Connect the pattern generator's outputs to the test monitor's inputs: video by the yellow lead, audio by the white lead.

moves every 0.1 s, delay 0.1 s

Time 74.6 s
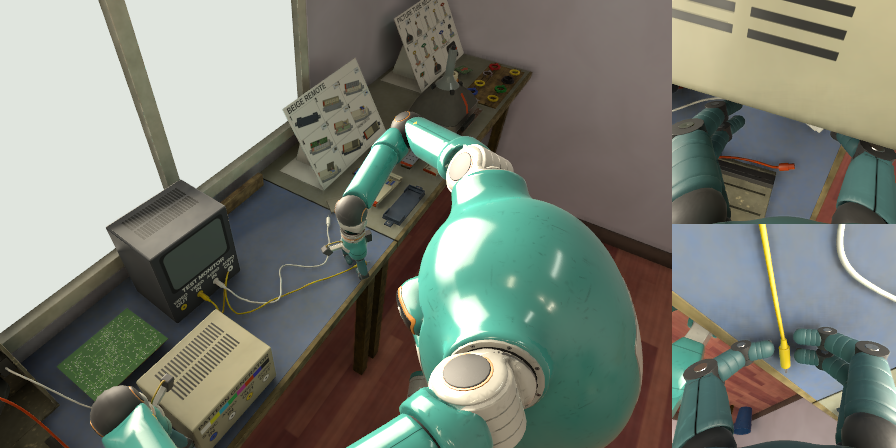C545 R513744449509599511464493593019t500482629i512517630m488518630e546675506 L415729338497597525591514460090t500554646i512447647m488447647e473659276

hold
Lt500501500
Rt500505500i500495500m500495500 L501500501
L503500504501499500500
R501501501500501500500 L506500509501498500500
Rt500503500i500495500m500495500 L510500517501500499500
R501500501t500503500i500495500m500495500 L515500526501502499500
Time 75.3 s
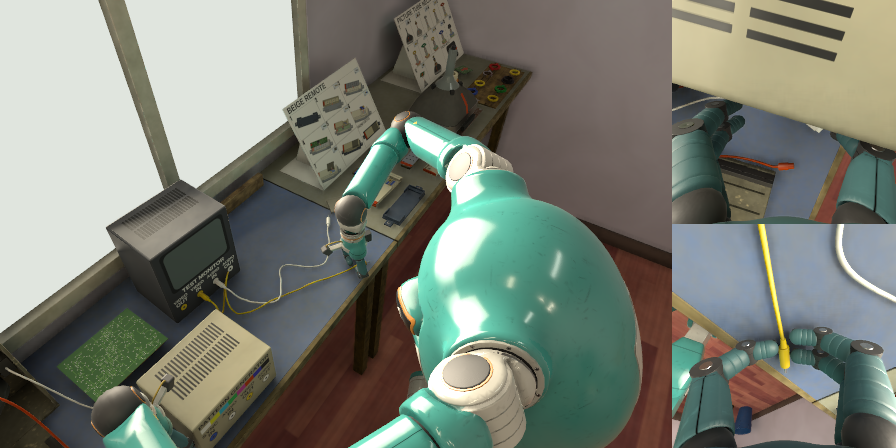C545 R513745449509599511464493593009t500486629i512513630m488513630e547675506 L415729337496597525591514460089t500553646i512447647m488447647e473658275

L519499535502503499500
Rt500498500i500495500m500501500 L522499541503503498500t500503500
Ri500495500 L523499545504503498500
Ri500495500 L524499546504504498500
Ri500495500 L525499544
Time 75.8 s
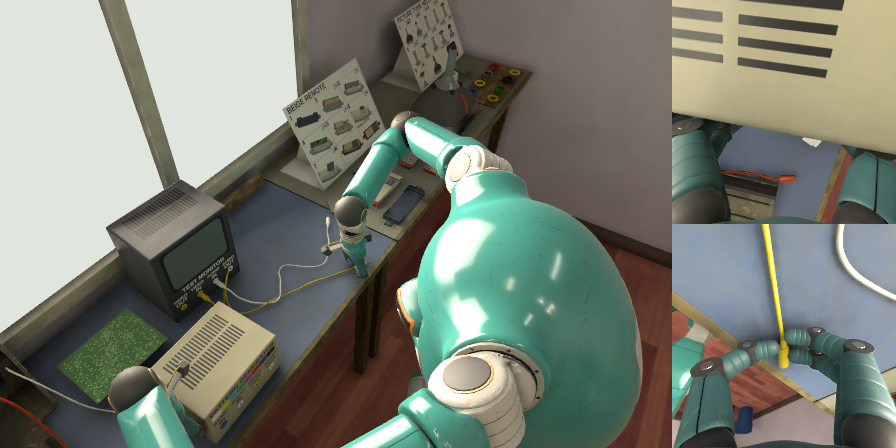C545 R513744449509599511465492593006t500486630i512506631m488512631e547675506 L421729347497597524587514453090t500554646i512446647m488447647e471659280

Ri500495500 L524498541
Rt500503499i500499499m500499499 L525498543
Rt500508496i500496497m500494497 L525498542
Rt500513493i500493494m500490495 L525498543i500501500
R501500501t500510494i500494496m500492496 L525498541503501498500
